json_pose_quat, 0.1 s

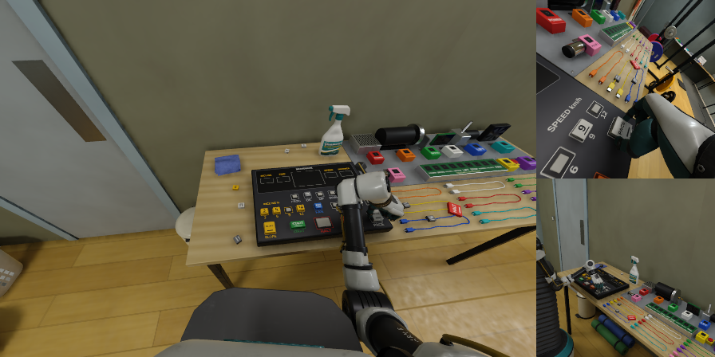R 439 -371 72, 1 -2 -100, 16 -99 2, 19, tips 14 24 124, 15 70 125, 6 45 63, -10 43 56, -22 42 51. Base. Camera 76 1 649, 66 4 -75, 5 -100 0
{"arm": {"position": [0.439, -0.371, 0.072], "rotation": [0.008, 0.997, 0.079, 0.007], "gripper": 0.019, "thumb": [0.014, 0.024, 0.124], "index": [0.015, 0.070, 0.125], "middle": [0.006, 0.045, 0.063], "ring": [-0.010, 0.043, 0.056], "little": [-0.022, 0.042, 0.051]}, "base": [0.000, 0.000, 0.000]}

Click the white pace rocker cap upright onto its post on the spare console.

{"arm": {"position": [0.439, -0.371, 0.069], "rotation": [0.011, 0.997, 0.079, 0.005], "gripper": 0.003, "thumb": [0.015, 0.035, 0.122], "index": [0.016, 0.059, 0.123], "middle": [0.006, 0.045, 0.062]}}
